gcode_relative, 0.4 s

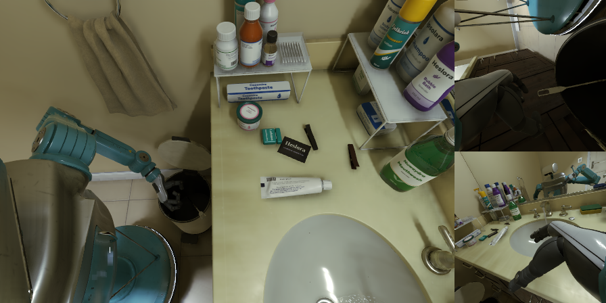R 483 -174 965, -8 83 -54, 100 8 -3, 96, tips 15 -12 123, 21 106 124, 4 106 125. L 308 287 463, 82 1 -58, 3 100 6, 32, tips 16 -15 108, 16 -79 109, 7 -43 74. Camera 507 -19 1397, -1 47 -88, 100 -4 -3

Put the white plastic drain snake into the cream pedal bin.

M2
